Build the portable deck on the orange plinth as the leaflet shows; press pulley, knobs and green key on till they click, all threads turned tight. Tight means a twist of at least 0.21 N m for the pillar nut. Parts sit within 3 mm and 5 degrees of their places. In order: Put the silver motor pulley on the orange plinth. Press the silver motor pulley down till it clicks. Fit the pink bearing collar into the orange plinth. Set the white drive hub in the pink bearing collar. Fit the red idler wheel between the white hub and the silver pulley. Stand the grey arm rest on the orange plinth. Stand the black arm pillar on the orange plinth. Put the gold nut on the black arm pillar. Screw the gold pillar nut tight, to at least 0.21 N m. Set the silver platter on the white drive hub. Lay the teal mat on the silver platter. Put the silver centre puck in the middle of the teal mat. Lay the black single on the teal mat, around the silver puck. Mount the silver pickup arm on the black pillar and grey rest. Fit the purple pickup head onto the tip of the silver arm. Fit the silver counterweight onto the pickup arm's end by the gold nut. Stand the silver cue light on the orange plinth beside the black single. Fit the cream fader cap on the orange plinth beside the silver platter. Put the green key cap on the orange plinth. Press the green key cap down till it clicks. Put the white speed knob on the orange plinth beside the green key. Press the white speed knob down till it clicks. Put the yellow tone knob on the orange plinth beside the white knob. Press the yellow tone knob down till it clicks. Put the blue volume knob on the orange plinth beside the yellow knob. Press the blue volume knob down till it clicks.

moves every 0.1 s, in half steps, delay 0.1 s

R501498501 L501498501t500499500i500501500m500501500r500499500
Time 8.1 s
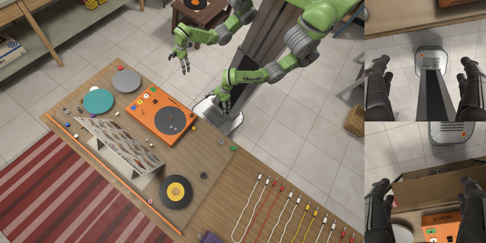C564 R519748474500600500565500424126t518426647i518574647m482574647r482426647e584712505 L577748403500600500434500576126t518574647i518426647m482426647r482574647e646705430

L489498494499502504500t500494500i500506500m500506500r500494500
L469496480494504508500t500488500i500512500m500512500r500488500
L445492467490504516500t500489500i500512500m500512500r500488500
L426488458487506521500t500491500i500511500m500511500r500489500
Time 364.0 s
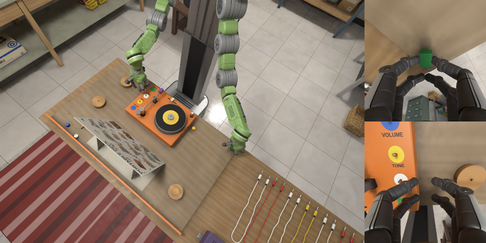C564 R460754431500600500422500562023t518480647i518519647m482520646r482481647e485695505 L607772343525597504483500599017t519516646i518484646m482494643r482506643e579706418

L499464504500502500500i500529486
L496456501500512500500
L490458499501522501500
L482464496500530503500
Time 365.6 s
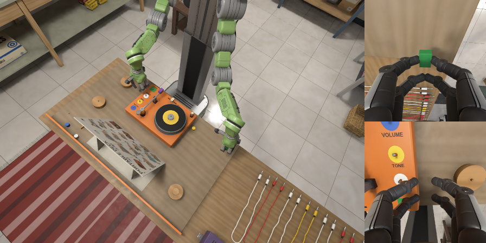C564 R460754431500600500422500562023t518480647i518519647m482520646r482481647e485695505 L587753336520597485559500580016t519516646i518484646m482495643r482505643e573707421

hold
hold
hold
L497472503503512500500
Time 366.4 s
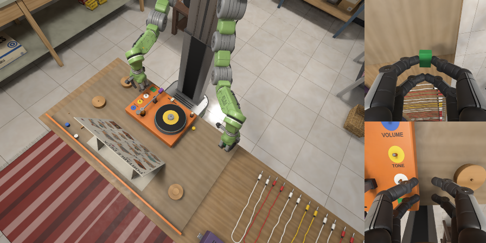C564 R460754431500600500422500562023t518480647i518519647m482520646r482481647e485695505 L583742336517597485577496564016t519516646i518484646m482495643r482505643e572704420

R462498527 L458444525511538500500
R443500540 L449454528511536500500
R432500548 L443464531511536500500
R425500552 L441472534511538500500
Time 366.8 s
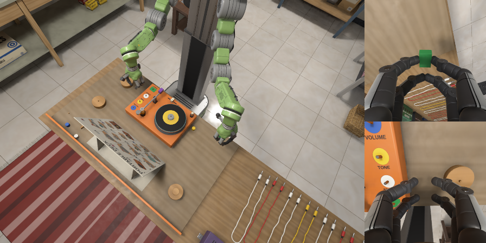C564 R449754438500600500422500562023t518480647i518519647m482520646r482481647e483695508 L573731341513598488592492538016t519516646i518484646m482495643r482505643e568699420

R422500552 L438476534510538501500
R425498550 L436482535510538501500
R435498545 L436488535510536501500
R448500538 L435492537507536501500
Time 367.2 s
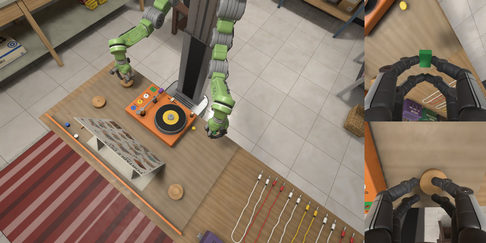C564 R434754448500600499422501562023t518480647i518519647m482520646r482481647e479695511 L560727348510599491599491512016t519516646i518484646m482495643r482505643e564696424

R459500530 L436494535507538501500
R476500518 L436498535508538503500
R492498508 L438500537508538503500
L439498538507538504500
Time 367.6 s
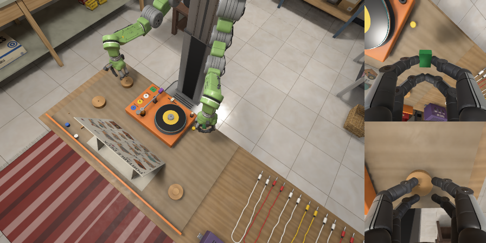C564 R429754452500600500422500562023t518480647i518519647m482520646r482481647e477695512 L548727354507600494599492488016t519516646i518484646m482495643r482505643e561694427

L438498540507538504500
L439498541507536504500
L439498541506536503500
L441498542504538504500
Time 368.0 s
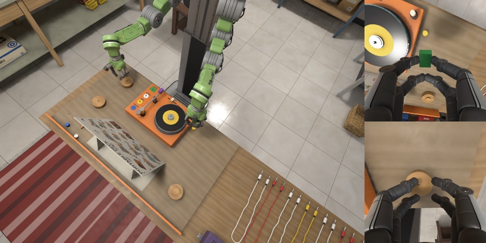C564 R429754452500600500422500562023t518480647i518519647m482520646r482481647e477695512 L536727362504600497592495462016t519516646i518484646m482495643r482505643e558693431

L443500545506538506500
L445498547506538506500
L446498548506538506500
L446498551504538504500
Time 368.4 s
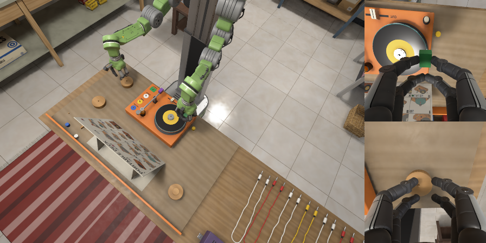C564 R429754452500600500422500562023t518480647i518519647m482520646r482481647e477695512 L522727372500600500576500436016t519516646i518484646m482495643r482505643e554692437

L449498551503538506500
L449500554504538507500
L451500555504538507500
L455498557503536506500
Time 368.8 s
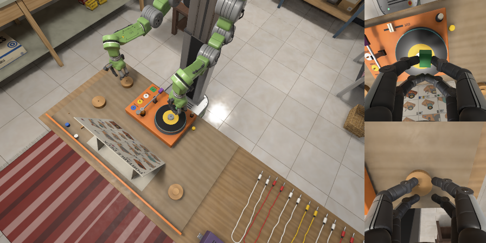C564 R429754452500600500422500562023t518480647i518519647m482520646r482481647e477695512 L512727381497600502559504419016t519516646i518484646m482495643r482505643e553692441

L459498558503536506500
L460498559504538507500
L460500562503538508500
L462500561503538508500
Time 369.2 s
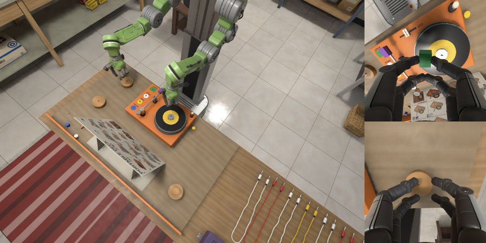C564 R429754452500600500422500562023t518480647i518519647m482520646r482481647e477695512 L503727393494600505535507407016t519516646i518484646m482495643r482505643e552692446

L463502562501538507500
L463504562501536507500
L463506562500536508500
L465512561501538510500
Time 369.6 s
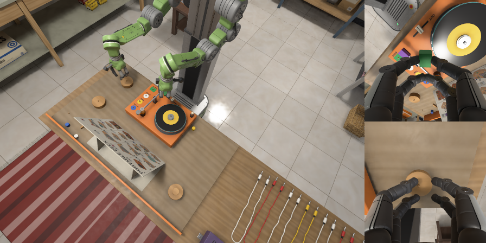C564 R429754452500600500422500562023t518480647i518519647m482520646r482481647e477695512 L495728406491599508509509401016t519516646i518484646m482495643r482505643e552693451

L465516561501538510500
L466522559500538508500
L467526558500536508500
L469532557500536511500
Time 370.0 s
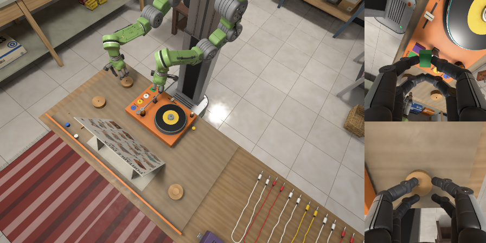C564 R429754452500600500422500562023t518480647i518519647m482520646r482481647e477695512 L488732418487599511482508402016t519516646i518484646m482495643r482505643e552697455

L470538552500536511500
L472544548499538510500
L475548545499538510500
L476552544497536511500
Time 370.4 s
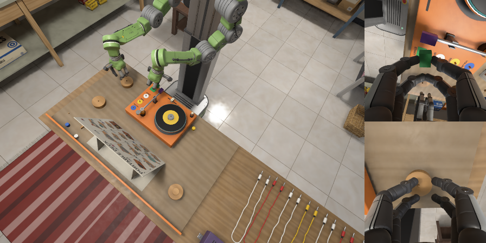C564 R429754452500600500422500562023t518480647i518519647m482520646r482481647e477695512 L481740428484598514456505410016t519516646i518484646m482495643r482505643e553703459

L477552540497534511500
L483550531499524510500
L490544521500514506500
L499526510
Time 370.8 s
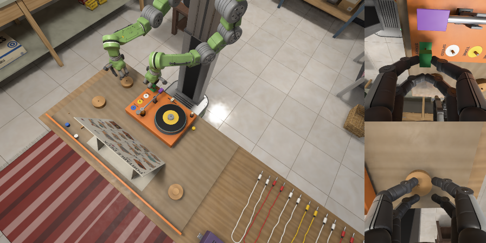C564 R428754452500600500422500562023t518480647i518519647m482520646r482481647e477695512 L476751436481597516438501421016t519516646i518484646m482495643r482505643e554709461

L501508504
hold
hold
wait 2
R503498500 L503500497
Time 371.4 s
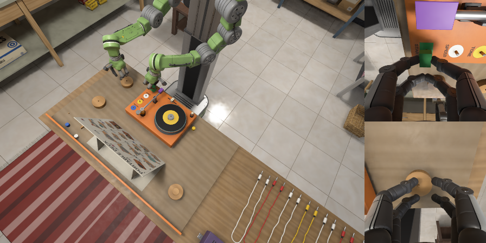C564 R429754452500600500422500562023t518480647i518519647m482520646r482481647e477695512 L476753436481597516437501422016t519516646i518484646m482495643r482505643e555710462

hold
hold
R503498500
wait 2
L501502501
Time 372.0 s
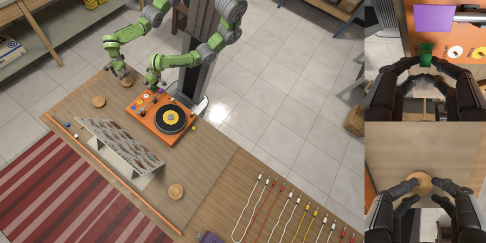C564 R429754452500600500422500562023t518480647i518519647m482520646r482481647e477695512 L476753436481597516437501422016t519516646i518484646m482495643r482505643e555710462

L501506501
L501510501
L501510501
L501510501
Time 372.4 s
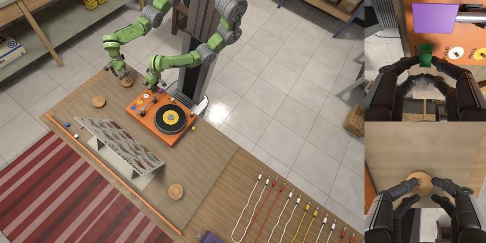C564 R429754452500600500422500562023t518480647i518519647m482520646r482481647e477695512 L476755436481597517437501422016t519516646i518484646m482495643r482505643e555710462

L501510501
L501510501
L501510501
hold
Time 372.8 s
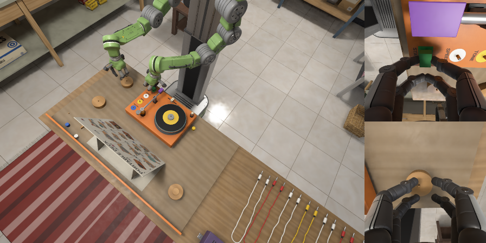C564 R429754452500600500422500562023t518480647i518519647m482520646r482481647e477695512 L476757436481597516437501422016t519516646i518484646m482495643r482505643e555711462

hold
hold
L503500500t500489496i500515495m500509496r500492496
Lt500501500i500501500m500501500r500499500
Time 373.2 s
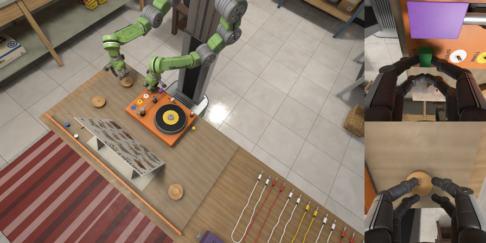C564 R429754452500600500422500562023t518480647i518519647m482520646r482481647e477695512 L476758436481597516437501422016t519516646i518484646m482495643r482505643e555711462

Li500499500m500499500r500501500
L501500501t500502500i500499500m500498500r500501500
Lt500502500i500498500m500498500r500502500
L501498501t500502500i500498500m500498500r500502500
L501492501t500505500i500495500m500490502r500510502
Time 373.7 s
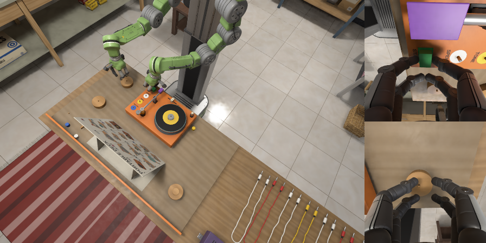C564 R429754452500600500422500562023t518480647i518519647m482520646r482481647e477695512 L476758436481597516437501422022t519519647i518481647m482492643r482508643e555711462

L501484501t500503500i500497499m500489502r500511502
L501480501m500489503r500511503
L503482503m500493502r500507502
L503488503m500496501r500504501
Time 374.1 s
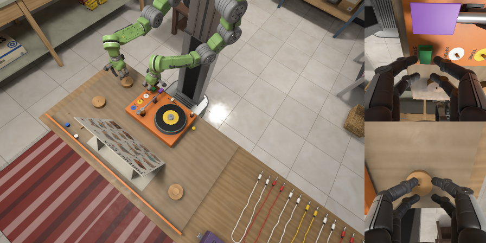C564 R429754452500600500422500562023t518480647i518519647m482520646r482481647e477695512 L476755436481597516437501422028t519522647i518478646m482481646r482519646e555711462

hold
Lm500498500r500502500
Lm500499500
Lt500497500i500502500m500503500r500498500
Lt500495500i500504500m500505500r500496500
Lt500495500
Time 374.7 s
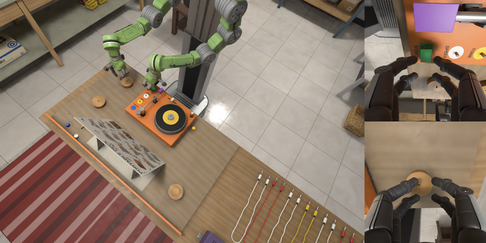C564 R429754452500600500422500562023t518480647i518519647m482520646r482481647e477695512 L476754436481597516437501422028t519522647i518478646m482478646r482522646e555710462

Lt500495500i500504500m500505500r500496500
Lt500495500i500504500m500505500r500496500
Lt500495500i500504500m500505500r500496500
Lt500495500i500504500m500505500r500496500
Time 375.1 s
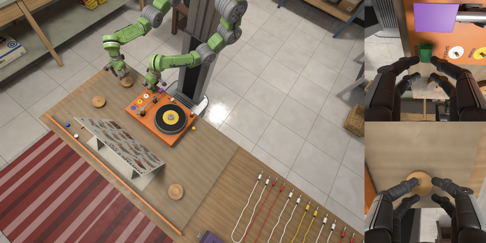C564 R429754452500600500422500562023t518480647i518519647m482520646r482481647e477695512 L476754436481597516437501422015t519514647i518483646m482485647r482517646e555710462

Lt500495500i500504500m500505500r500496500
Lt500495500i500504500m500505500r500496500
Lt500495500i500504500m500505500r500496500
Lt500495500i500504500m500505500r500495500
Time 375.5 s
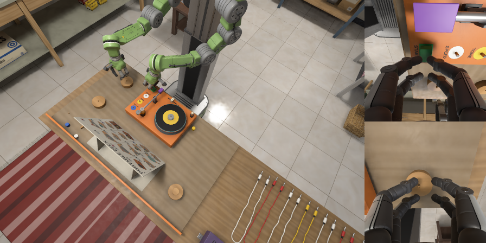C564 R429754452500600500422500562023t518480647i518519647m482520646r482481647e477695512 L476754436481597516437501422006t519509647i518487646m482490647r482513646e555710462

Li500504500m500505500r500495500
Li500504500r500495500
L501506501i500505500r500495500
L501512501i500505500
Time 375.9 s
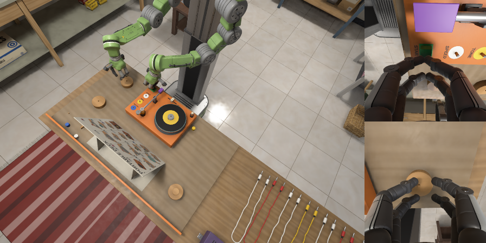C564 R429754452500600500422500562023t518480647i518519647m482520646r482481647e477695512 L476754436481597516437501422000t519505647i518491647m482494647r482508647e555710462

L503516503t500496498i500504498m500506497r500495497
L503520503t500490495i500514493m500516492r500486492
L501524501t500483491i500524487m500526485r500476486
L503526503t500481490i500527485m500528483r500473484
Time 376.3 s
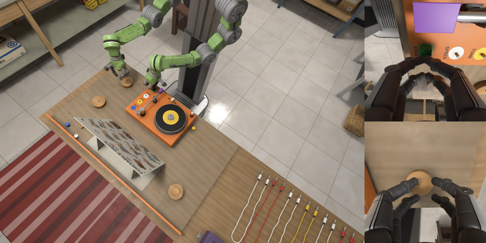C564 R429754452500600500422500562023t518480647i518519647m482520646r482481647e477695512 L476755436480597515438500422000t519503646i518492646m482495647r482506646e554711462

Lt500482490
hold
L506516506
L506506506
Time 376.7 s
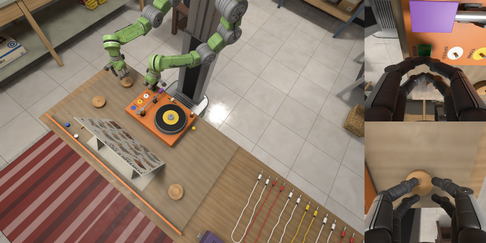C564 R429754452500600500422500562023t518480647i518519647m482520646r482481647e477695512 L476755436480597515438499422000t519503645i518493645m482496646r482506646e554711462

L504496504
L504488504
L504486504
hold
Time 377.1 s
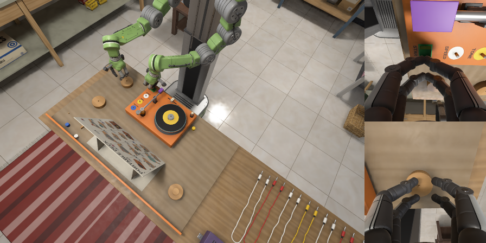C564 R428754451500600500422500562023t518480647i518519647m482520646r482481647e477695512 L476754436481597516437501422000t519503645i518493646m482496646r482506646e554710462

hold
hold
hold
hold
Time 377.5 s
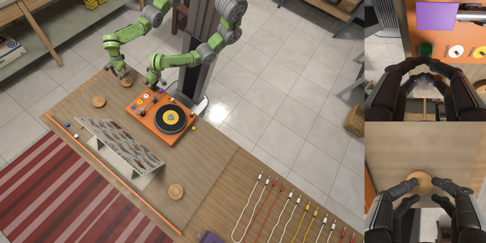C564 R429754452500600500422500562023t518480647i518519647m482520646r482481647e477695512 L476753436481597516437501422000t519503645i518493646m482496646r482506646e555710462

Lt500483490i500525485
L501500501t500489494i500517491m500518489r500483490
Lt500497498i500507497m500508496r500493496
Lt500500499i500502499m500503498r500498498
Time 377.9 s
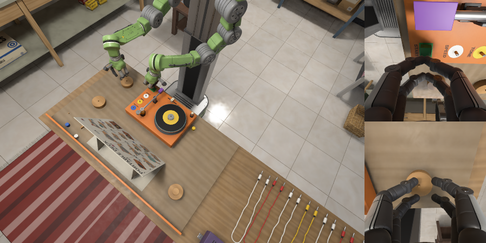C564 R429754452500600500422500562023t518480647i518519647m482520646r482481647e477695512 L476753436481597516437501422000t519503646i518493646m482496646r482506646e555710462

Lt500500499i500502499m500503498
Li500502499m500503498
R497488497499500501500t500495500i500506500m500505500r500494500 L503488500i500502499m500503498
R490470487493500504500t500489500i500511500m500511500r500488500 L503468500497500500500r500497499
R483448477487500510500t500484500i500516500m500516500r500484500 L503444497
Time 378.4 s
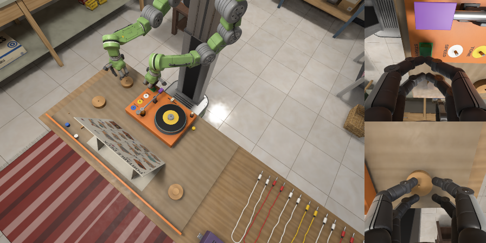C564 R428753451499600499422500562028t518478647i518522647m482522646r482478647e477694512 L476752436481597516438501422000t519505646i518492646m482495646r482508646e554710462

R477430472484500513500t500483500i500518500m500518500r500482500 L504424496493500499500
R473418465482500516500t500482500i500519500m500519500r500481500 L507410487492500497500
R469410460480500517500t500485500i500516500m500516500r500484500 L510398476490500496500t500498499
R467408459480500517500 L516396459490500496500
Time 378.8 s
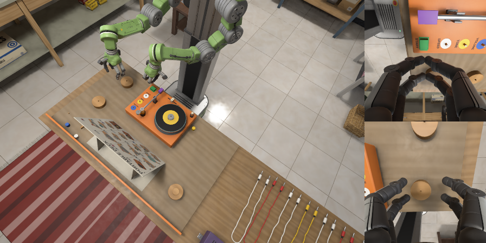C564 R423738444490599487422500562070t518456647i518542647m482542647r482458647e477692511 L477736434481598511438497422000t519505646i518492646m482495646r482508646e553705461

R467408459480500517500 L523402443489500494500i500503499
R470414462482500516500e484496482 L530416425489500494500
R476424467483500514500e486498483 L535432411489498494500e493460484
R479436473484500513500 L540450401487498496500
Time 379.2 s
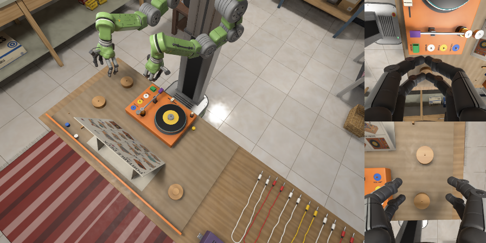C564 R416720435479594475422499562083t518450647i518549647m482549647r482451647e474689508 L482717421484599504438493422000t519505645i518492646m482495646r482508646e550691457

R483448477487500510500 L540466395487500496500t500497499
R489464486490500507500 L541478391489500494500
R496482496 L542488393487500496500
L545494393487498496500
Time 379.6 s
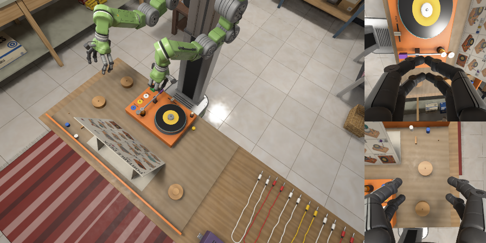C564 R412711431473591467422500562083t518450647i518549647m482549646r482451647e472688506 L490711399487599496438489422000t519505646i518492646m482495646r482508646e548685450

R501498501 L549498394487498496500e499494456
L555500397487498496500e503492458
L559500398486500497500e507496459
L566500402486500497500e511498460
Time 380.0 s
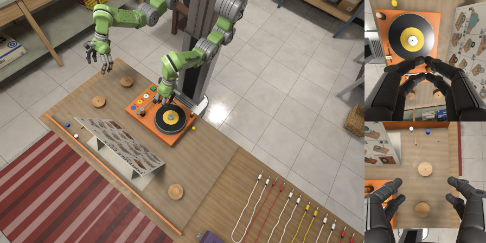C564 R412711431473591467422500562083t518450647i518549647m482549646r482451647e472688506 L501711374490599488438484423000t519505646i518492646m482495646r482508646e548682439

L572500405486498497500
L578498411486498497500
L581500417487500496500
L585498421487500496500
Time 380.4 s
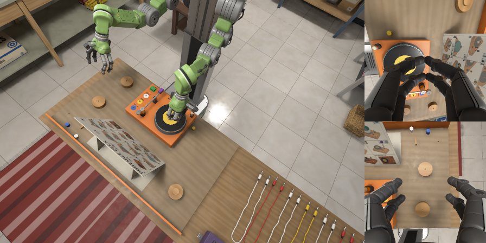C564 R412711431473591467422500562083t518450647i518549647m482549646r482451647e472688506 L515711358492598481438480424000t519505646i518492646m482495646r482508646e551682433

L590500424486498494500
L593500429484498496500
L598500433486498497500
L600498436486500497500
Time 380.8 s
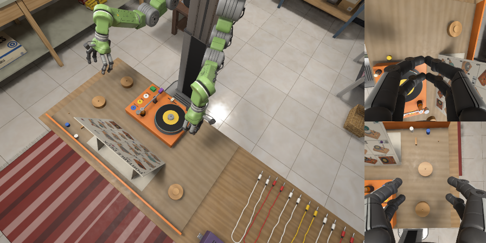C564 R412711431473591467422500562083t518450647i518549647m482549646r482451647e472688506 L533711342495596473438476426000t519505646i518492646m482495646r482508646e556683427

L603498442487500496500
L602500446487498496500
L600500450487498496500
L595498453487500496500
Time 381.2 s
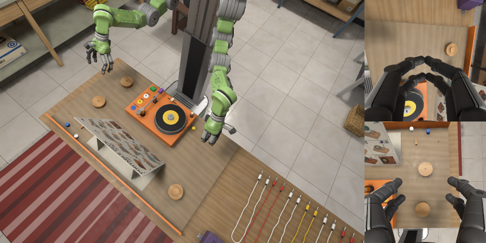C564 R412711431473591467422500562083t518450647i518549647m482549646r482451647e472688506 L554711329498594465438471427000t519505646i518492646m482495646r482508646e564683422

L585498460489500497500
L569498467492498497500r500496499
L555498476492498497500
L538498484
